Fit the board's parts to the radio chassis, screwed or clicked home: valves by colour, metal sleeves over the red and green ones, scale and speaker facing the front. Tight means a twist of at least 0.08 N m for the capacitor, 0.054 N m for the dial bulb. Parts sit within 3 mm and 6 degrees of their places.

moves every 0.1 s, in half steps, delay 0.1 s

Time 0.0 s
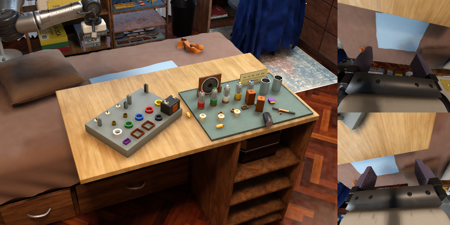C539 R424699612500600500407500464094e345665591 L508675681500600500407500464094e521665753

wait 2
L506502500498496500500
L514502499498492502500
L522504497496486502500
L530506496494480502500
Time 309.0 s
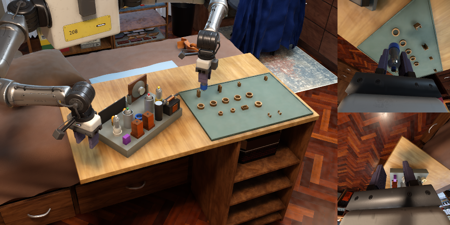C539 R435713477500600500411500546042e356673498 L536719579500600500541500591027e554661660

L397482454
L397482454
L397480454
L397480454
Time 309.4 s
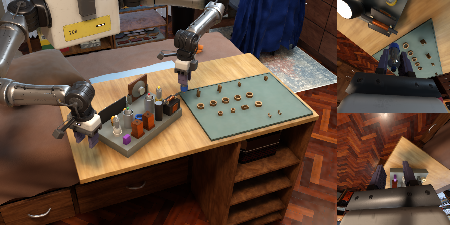C539 R435713477500600500411500546042e356672498 L515715570500600500541500591027e553661644

L397482454e480492403
L397482454e472490398
L397482454500502500500
L399488456
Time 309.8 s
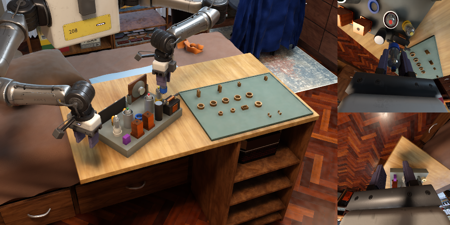C539 R435713477500600500411500546042e356672498 L494711561500600500541500591027e549660624

L401508458
L411536461
L436570472
L465588484
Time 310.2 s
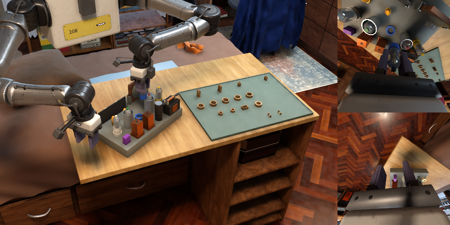C539 R435713477500600500411500546042e356672498 L474715553500600500541500591027e540663605

L488582497
L496558500
L500528500
L502510500
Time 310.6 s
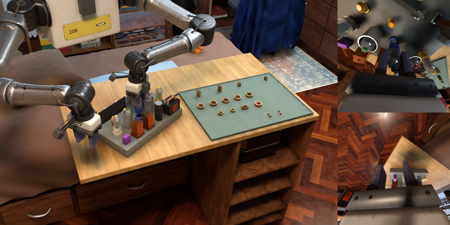C539 R435713477500600500411500546042e356672498 L471729552500600500541500591027e535673601

hold
hold
hold
hold
L500508500
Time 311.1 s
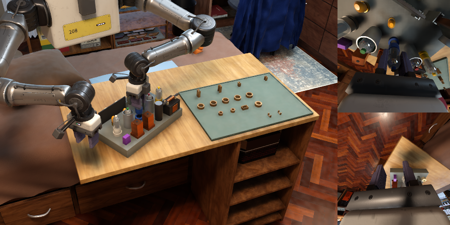C539 R435713477500600500411500546042e356672498 L471730552500600500541500591027e535674601

L500518500
L498524500
L500522500
L500522500
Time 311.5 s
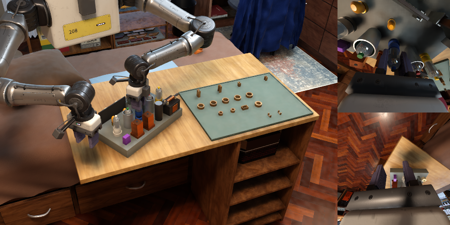C539 R435713477500600500411500546042e356672498 L471733552500600500541500591027e535675602

L500524502
L500526500
L500530500
hold
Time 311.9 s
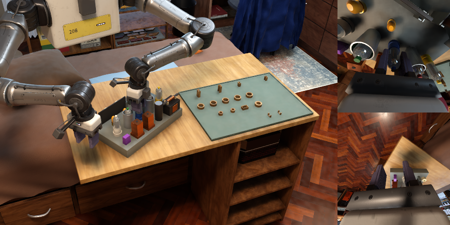C539 R435713477500600500411500546042e356672498 L472735551500600500542500591027e535677602

L498526500
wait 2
L498514500
L498506500500500500511
L498504500
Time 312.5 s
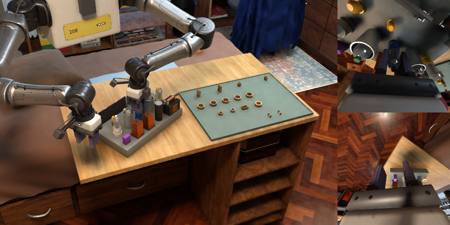C539 R435713477500600500411500546042e356672498 L472735552500600500542500591027e535677602

hold
hold
hold
hold
